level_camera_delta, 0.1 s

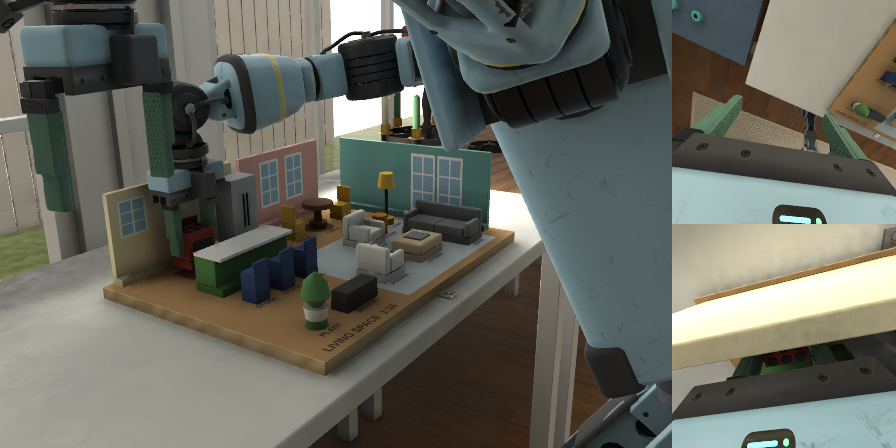R -228 328 978, 0 100 0, 58 0 81, 53. L -185 124 541, 0 100 -1, 40 1 91, 110. Base. Camera 393, -1 30 95, 100 3 0

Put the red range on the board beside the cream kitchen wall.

R499503500500500500490 L500500500 B500500500
